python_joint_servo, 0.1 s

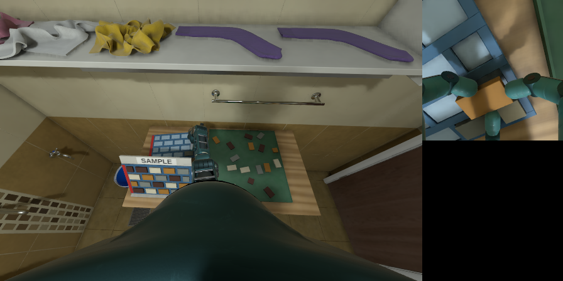R joints -7 33 46 24 -46 140, 594 98 31, -2 -1 -100, -82 -58 2, 36, tips 0 -28 137, 21 12 136, -24 14 136. Torso joints 781. Base. Head 0 57. Camera 100 0 863, 54 0 -84, 0 -100 0
arm.servo_j([-0.128, 0.570, 0.808, 0.420, -0.805, 2.449])
arm.gripper.move(0.036)
arm.move_thumb(0.000, -0.028, 0.137)
arm.move_index(0.021, 0.012, 0.136)
arm.move_middle(-0.024, 0.014, 0.136)
torso.move(0.781)
base.move(0.000, 0.000, 0.000)
head.move(0.001, 1.000)

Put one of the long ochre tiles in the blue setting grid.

arm.servo_j([-0.129, 0.583, 0.756, 0.435, -0.770, 2.427])
arm.gripper.move(0.021)
arm.move_thumb(0.000, -0.020, 0.132)
arm.move_index(0.019, 0.011, 0.135)
arm.move_middle(-0.016, 0.006, 0.130)
head.move(0.004, 1.000)
